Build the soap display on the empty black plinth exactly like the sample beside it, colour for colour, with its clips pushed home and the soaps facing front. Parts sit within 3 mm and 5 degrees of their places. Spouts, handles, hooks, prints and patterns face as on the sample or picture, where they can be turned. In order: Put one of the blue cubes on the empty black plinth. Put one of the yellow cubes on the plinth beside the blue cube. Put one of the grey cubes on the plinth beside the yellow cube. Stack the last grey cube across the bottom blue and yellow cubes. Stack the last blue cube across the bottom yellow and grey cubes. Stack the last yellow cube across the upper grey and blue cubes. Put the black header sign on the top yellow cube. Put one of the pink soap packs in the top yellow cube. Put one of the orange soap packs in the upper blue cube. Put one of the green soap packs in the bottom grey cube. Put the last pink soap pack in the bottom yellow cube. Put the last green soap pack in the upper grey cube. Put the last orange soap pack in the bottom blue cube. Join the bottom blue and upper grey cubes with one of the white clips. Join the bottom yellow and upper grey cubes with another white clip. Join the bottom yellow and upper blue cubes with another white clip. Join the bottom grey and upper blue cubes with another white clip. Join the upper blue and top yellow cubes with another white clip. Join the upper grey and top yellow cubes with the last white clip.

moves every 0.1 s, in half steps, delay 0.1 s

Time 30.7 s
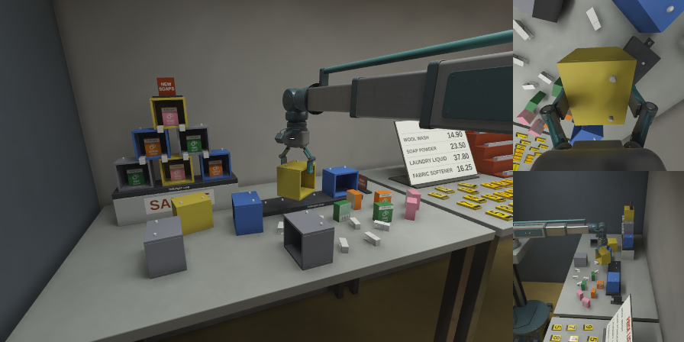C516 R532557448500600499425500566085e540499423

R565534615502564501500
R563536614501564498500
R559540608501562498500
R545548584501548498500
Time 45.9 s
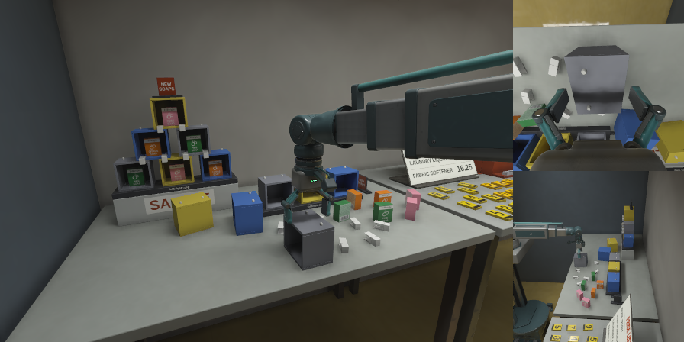C516 R529574391500600499405500469096e542514371

hold
R500506500
R500502500500500500483
hold
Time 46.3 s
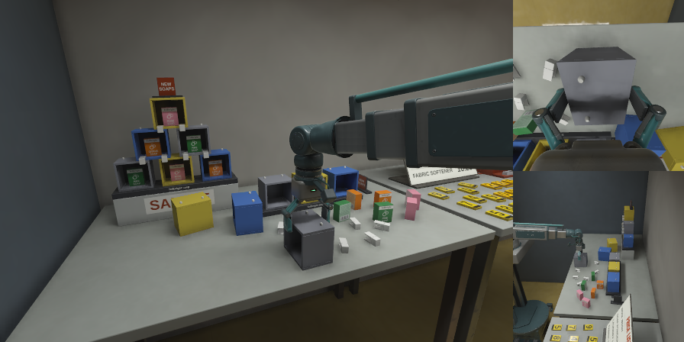C516 R529579391500600499405499469096e542518371

hold
hold
hold
hold
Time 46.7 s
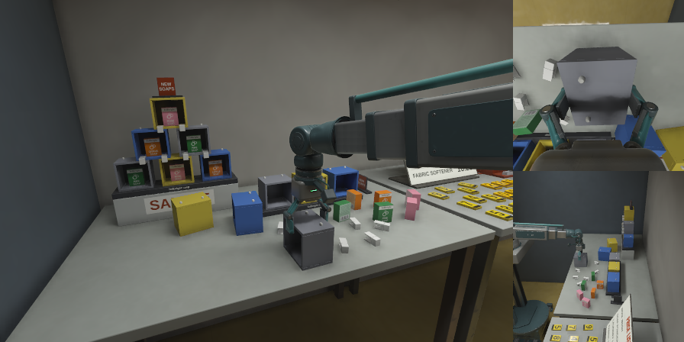C516 R529579391500600499405500469085e542518371

hold
R500500500500500500493
R500500500500500500504
hold
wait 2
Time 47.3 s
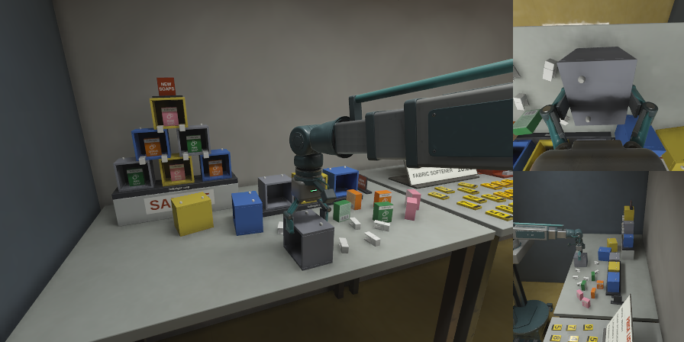C516 R529579391500600499405500469085e542518371

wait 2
R501474503
R505450510500496500500
R515430538500480500500
R527424568500464500500
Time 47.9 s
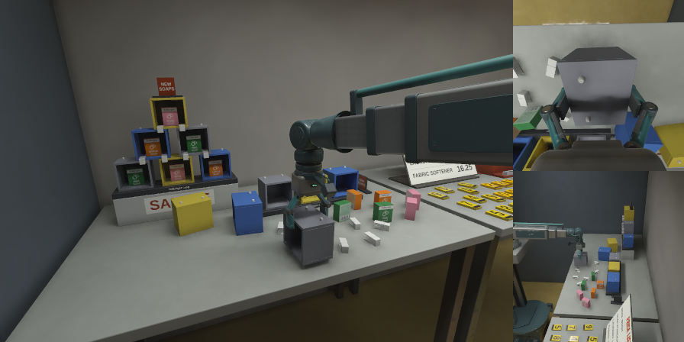C516 R529575392500600499405500468085e542516371

R536428595500450500500
R541432610500444500500
R544438613501442498500
R544440615501442498500
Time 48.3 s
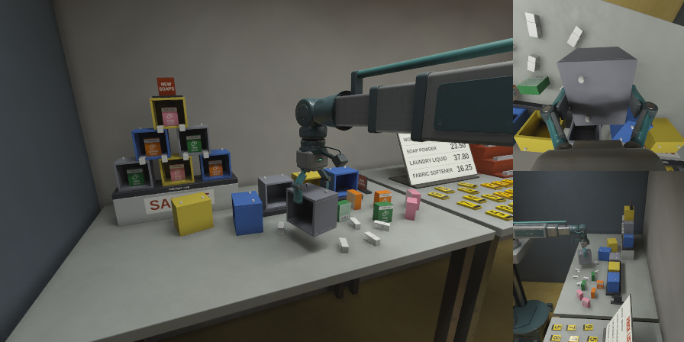C516 R535563407499600499418499443085e546506383

R545444616501442498500
R545446618500442500500
R547450619500440500500
R546454620502440501500
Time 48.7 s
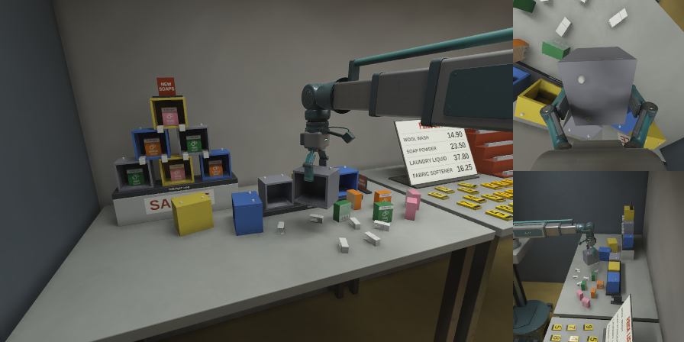C516 R543554427500600499441499419085e551498402

R546458620502440501500
R548460621502442501500
R547462623500442500500
R549466624501442498500
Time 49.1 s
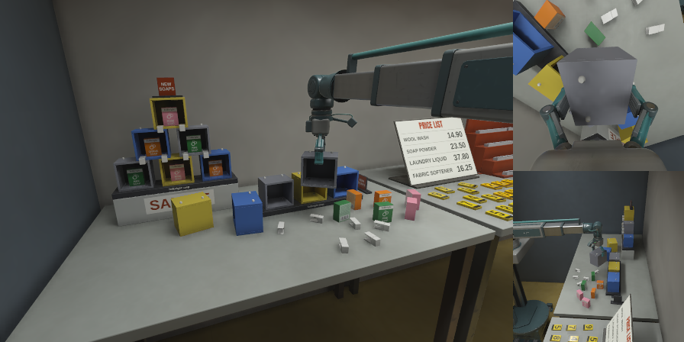C516 R551546447500600499472499404085e557492421

R548470626501440498500
R547474623501440498500
R549480624500442500500
R545490618502446501500
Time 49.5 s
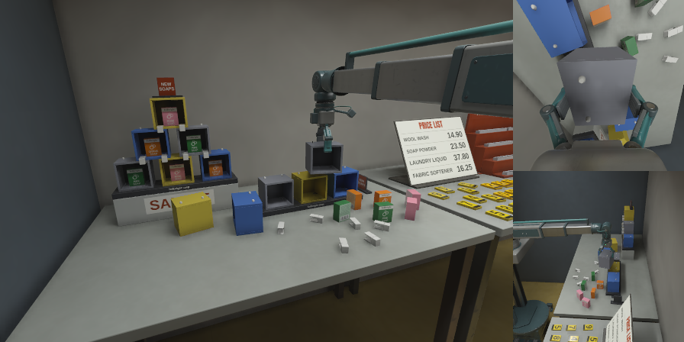C516 R559542467501600499506499400085e563487441

R536514591502458501500
R521534557502472501500
R512534526
hold
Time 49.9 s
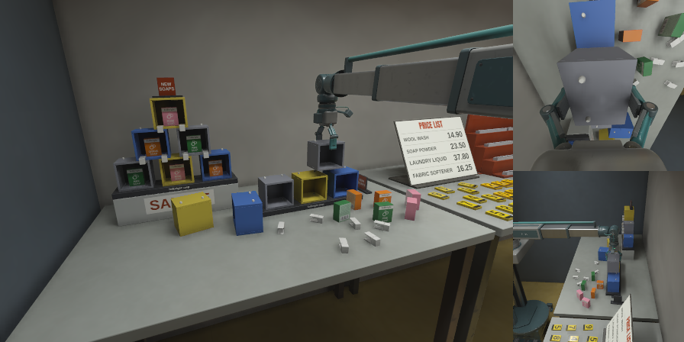C516 R564544482500600499529499404085e568488457

hold
hold
R498500499
hold
hold
